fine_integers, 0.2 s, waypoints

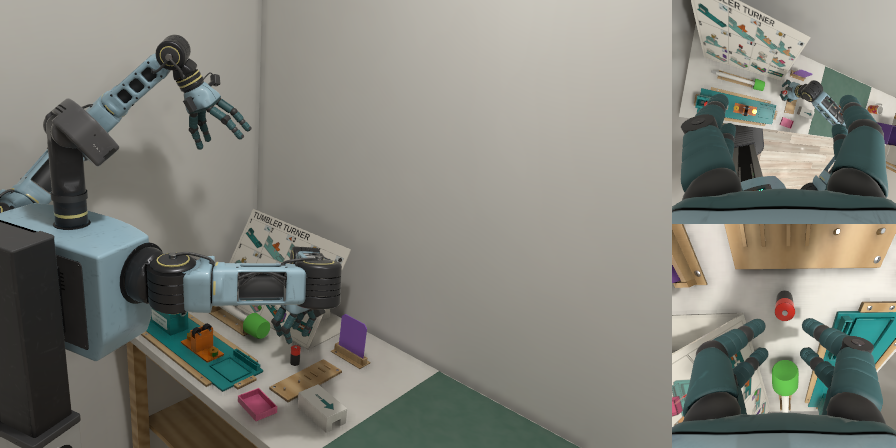R 490 -270 868, 4 13 -99, -95 31 0, 37, tips 19 -27 131, 19 27 131, -19 27 131, -19 -27 131. L 455 -69 1367, 35 -35 -87, -7 -93 36, 112, tips 19 66 131, 19 -66 131, -19 -66 131, -19 66 131. Base. Camera -723 -929 1697, 85 39 -35, 44 -90 7
48976,-27023,86829,-17816,24469,1289,3720,1862,-2679,13064,1857,2661,13111,-1857,2698,13058,-1857,-2674,13094,45467,-6862,136748,27240,5,5137,11170,1857,6610,13104,1857,-6611,13102,-1857,-6611,13103,-1857,6614,13101,0,0,0

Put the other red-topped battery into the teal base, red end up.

48996,-26845,86838,-17814,24473,1282,3735,1862,-2686,13061,1857,2679,13109,-1857,2712,13054,-1857,-2684,13088,45452,-6879,136747,27231,9,5120,11170,1857,6610,13104,1857,-6611,13102,-1857,-6611,13103,-1857,6614,13101,8,13,6
